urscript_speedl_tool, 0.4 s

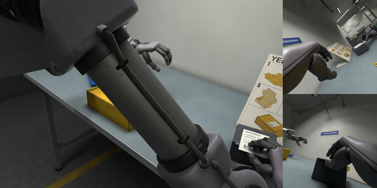R 334 437 501, -23 38 89, 24 -87 44, 10, tips 15 35 124, 22 61 125, 5 60 125, -12 61 122, -31 62 109. L 103 345 920, 64 72 -28, -65 70 31, 42, tips 15 -18 124, 23 -76 125, 5 -76 125, -13 -76 122, -34 -76 110. Base. Camera 1317, 2 47 88, 100 -4 0

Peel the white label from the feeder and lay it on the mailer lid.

speedl(in_tool([0.000, 0.000, 0.000, 0.00, 0.00, 0.00]), a=5) # right
rq_move(250) # right
set_thumb([0.000, -0.003, 0.001]) # right
set_index([-0.001, -0.013, 0.001]) # right
set_middle([0.000, -0.013, 0.000]) # right
set_ring([0.001, 0.008, 0.001]) # right
set_little([0.000, 0.003, 0.000]) # right
speedl(in_tool([0.000, 0.000, 0.000, 0.00, 0.00, 0.00]), a=5) # left
rq_move(144) # left
set_thumb([0.000, 0.000, 0.000]) # left
set_index([0.000, 0.000, 0.000]) # left
set_middle([0.000, 0.000, 0.000]) # left
set_ring([0.000, 0.000, 0.000]) # left
set_little([0.000, 0.000, 0.000]) # left
set_base([0.000, 0.000, 0.000])
